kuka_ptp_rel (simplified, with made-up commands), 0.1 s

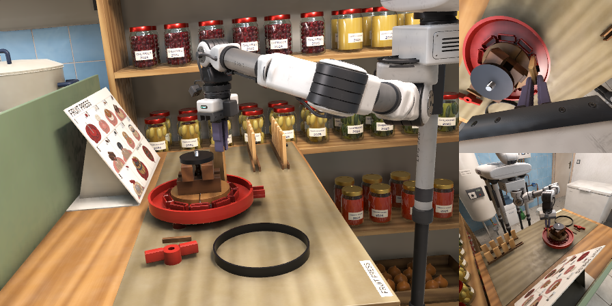R joints -54 103 76 111 73 98 -24, 685 -21 147, 1 1 -100, -57 -82 -1, 9. Torso joints 620. Base. Camera 669 1052 432, 0 -96 -27, -100 2 -8

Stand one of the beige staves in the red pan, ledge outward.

PTP_REL {A1 0.03, A2 -0.01, A3 0.05, A4 -0.05, A5 0.01, A6 -0.01, A7 0.03}
GRIP(0.4)
